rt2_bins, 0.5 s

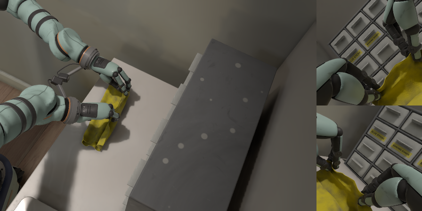R 617 136 58, 40 25 -88, 91 0 42, 0, tips 13 33 106, 18 42 106, 6 41 107. L 638 224 58, 67 -28 -69, -66 20 -72, 0, tips 14 -33 105, 20 -43 106, 4 -38 105. Camera 668 -277 874, 7 50 -86, 98 11 14

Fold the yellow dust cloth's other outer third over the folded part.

0 123 129 128 128 128 128 255 128 127 129 128 129 128 128 129 128 125 129 129 128 128 128 255 128 128 128 128 128 128 128 128 128
